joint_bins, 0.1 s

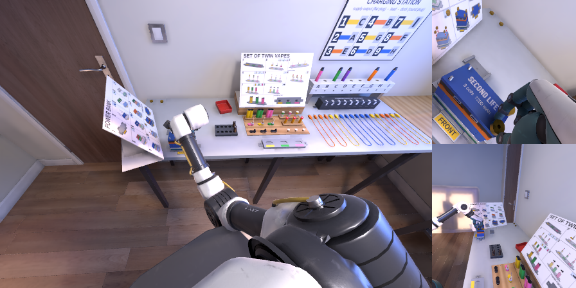R joints 30 -4 93 -13 -84 12, 580 -235 103, 2 -1 -100, 97 -25 2, 3, tips 7 33 124, 23 58 126, 7 45 70, -10 41 63, -21 40 56. Torso joints 348. Base. Head -32 47. Camera 77 -46 646, 55 -36 -75, -53 -85 2

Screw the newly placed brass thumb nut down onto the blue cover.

128 128 128 128 128 128 0 128 128 128 127 128 128 128 128 128 128 128 128 128 128 128 128 128 128 128 128 128
